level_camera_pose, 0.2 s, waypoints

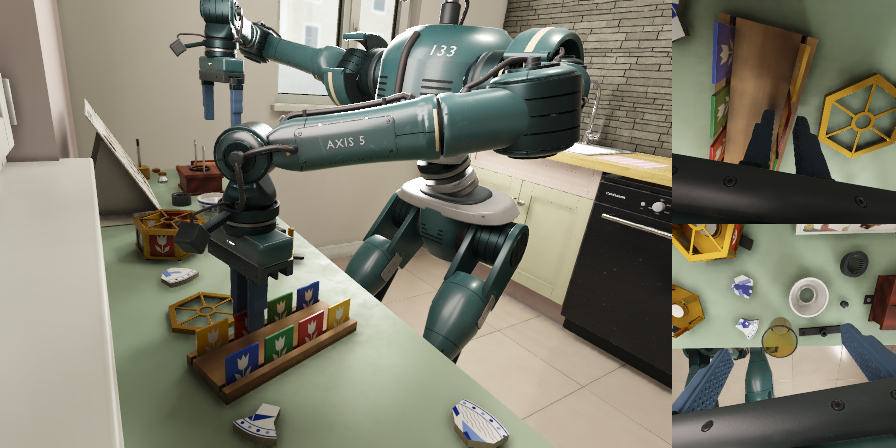R -239 106 909, 0 100 0, -67 0 74, 110. L -90 296 451, 0 100 0, -72 0 69, 21. Base. Camera 339, 3 34 94, 100 -8 0
R440526477500600500433500574110 L478574363500600500428500569021 B500500500

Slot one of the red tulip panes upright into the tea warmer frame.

L478574363500600500428500569000
